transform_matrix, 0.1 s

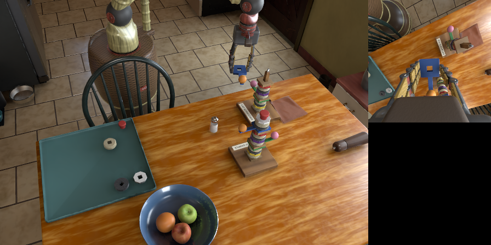R 696 181 323, -1 -2 -100, 63 77 -2, 55. Base. Camera 1381 -679 1130, -53 43 -73, 63 78 1
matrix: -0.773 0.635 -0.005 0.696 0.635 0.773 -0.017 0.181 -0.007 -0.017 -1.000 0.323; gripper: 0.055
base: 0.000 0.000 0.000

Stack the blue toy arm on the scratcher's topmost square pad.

matrix: -0.863 0.506 0.004 0.701 0.506 0.863 -0.009 0.215 -0.008 -0.006 -1.000 0.328; gripper: 0.046
